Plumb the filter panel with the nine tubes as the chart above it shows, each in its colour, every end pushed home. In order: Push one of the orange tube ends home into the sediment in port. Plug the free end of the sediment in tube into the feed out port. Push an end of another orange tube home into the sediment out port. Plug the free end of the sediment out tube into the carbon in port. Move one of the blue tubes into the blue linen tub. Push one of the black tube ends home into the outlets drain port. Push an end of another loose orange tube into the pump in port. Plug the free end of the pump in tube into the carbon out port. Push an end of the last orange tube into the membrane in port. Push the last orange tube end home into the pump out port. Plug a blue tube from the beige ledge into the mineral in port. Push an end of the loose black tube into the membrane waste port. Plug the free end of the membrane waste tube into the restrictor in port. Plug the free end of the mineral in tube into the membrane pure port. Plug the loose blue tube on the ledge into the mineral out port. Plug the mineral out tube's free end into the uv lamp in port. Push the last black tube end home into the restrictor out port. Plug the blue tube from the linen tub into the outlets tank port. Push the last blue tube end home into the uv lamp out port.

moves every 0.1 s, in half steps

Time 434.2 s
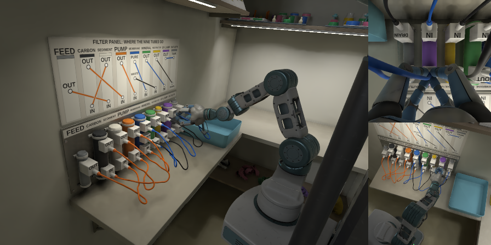C524 R502608518417529549447432449007t500483655i516500657m500509654r490500654e595541452

R500502500t500497500i503500500m500503500r497500500
R501502498t500495500i505500500m500505500r495500500
R504502498t500488501i512500500m500517502r485500502
R508500496t500489502m500516503r485500503
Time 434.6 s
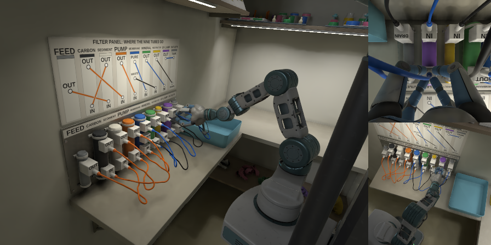C524 R503608518417529548447432449026t500474656i524500657m500519655r481500655e595541452

R512496494t500494502
R515492491m500506502r493500502
R517484488m500503501
R517474488498500499500
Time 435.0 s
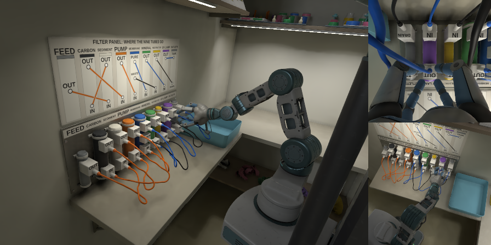C524 R507606516417529549447432449038t500471657i530500657m500528657r472500657e598539450

R519466489496500495500
R516462489493500487500t500498500i502500500m500503500r497500500
R516460492489500481500
R519462495486500476500t500494500i506500500m500507500r494500500
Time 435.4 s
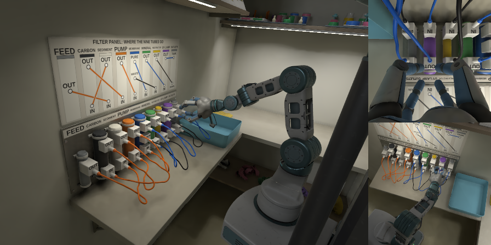C524 R510598514421540546440435453043t500469657i531500657m500531657r469500657e605535442

R532466495484500472500t500487500i512500500m500513500r487500500
R545470494484500472500
R559474495484500472500r492500500
R568478494482500471500
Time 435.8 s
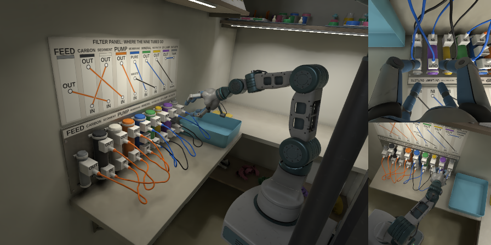C524 R521593512431560541427444461067t500457657i542500657m500543657r457500657e611532436

R572482495482500471500
R572482495484500472500
R574484496485500471500
R574482496483500469500
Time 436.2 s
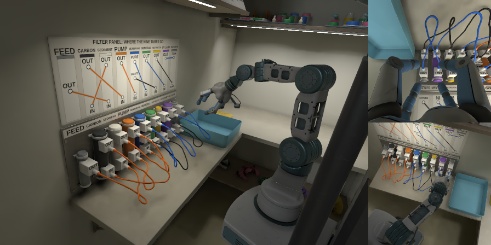C524 R537589511446578533417456467068t500457657i543500657m500543657r457500657e614532433

R574484496482500471500
R571484497482498471500
R571486497484498472500
R562488498484500475500
